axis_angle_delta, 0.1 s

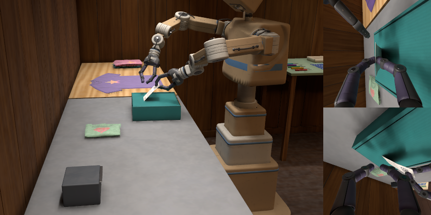R 560 -47 153, 35 43 -83, -77 64 0, 13, tips 0 -15 146, 0 14 146. L 502 44 148, 74 -45 -51, -56 2 -83, 0, tips 0 4 145, 0 -7 146. Base. Camera 731 1834 628, -13 -94 -32, -99 13 0

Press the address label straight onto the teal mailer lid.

right position: 0.0 0.3 -0.2; gripper: 1.3; thumb: 0.0 0.0 0.0; index: 0.0 0.0 0.0
left position: -0.8 0.0 -0.7; rotation: 0.04 1.00 -0.04 0.3; gripper: 0.0; thumb: 0.0 -1.9 -1.1; index: 0.0 2.9 -1.8
